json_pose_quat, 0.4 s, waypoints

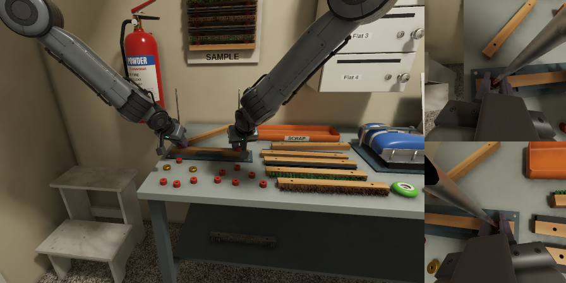R 237 -121 48, 65 17 -74, 26 -97 0, 21. L 234 96 48, 65 -17 -74, -25 -97 1, 23. Base. Camera -514 -140 402, 90 14 -41, 14 -99 -3
{"right": {"position": [0.237, -0.121, 0.048], "rotation": [0.046, -0.925, -0.123, -0.357], "gripper": 0.021}, "left": {"position": [0.234, 0.096, 0.048], "rotation": [0.049, 0.926, -0.117, 0.356], "gripper": 0.023}, "base": [0.000, 0.000, 0.000]}

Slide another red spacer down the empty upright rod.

{"right": {"position": [0.237, -0.122, 0.047], "rotation": [0.045, -0.925, -0.123, -0.355], "gripper": 0.036}, "left": {"position": [0.234, 0.097, 0.048], "rotation": [0.048, 0.926, -0.118, 0.355], "gripper": 0.036}}
